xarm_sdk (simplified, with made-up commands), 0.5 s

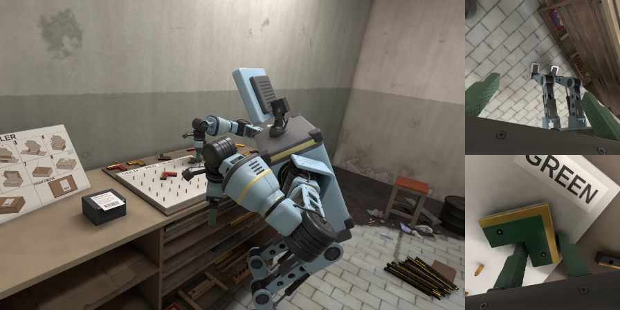R 492 -371 900, -1 -1 -100, 6 -100 1, 43. L 371 382 1043, 1 -26 -97, 0 -97 26, 110. Base. Camera 368 1129 1486, -5 -94 -34, -99 1 11
right.set_servo_cartesian([491.7, -371.5, 899.8, 179.4, 0.6, 3.5])
right.set_gripper_position(328)
left.set_servo_cartesian([370.8, 381.6, 1042.6, 165.1, -0.3, 0.1])
left.set_gripper_position(850)
base.move(0.0, 0.0, 0.0)

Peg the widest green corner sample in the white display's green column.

right.set_servo_cartesian([508.9, -370.4, 916.2, 179.6, 0.1, 3.5])
left.set_servo_cartesian([370.7, 381.7, 1042.8, 165.1, -0.3, 0.1])
base.move(-0.2, 0.0, 0.0)
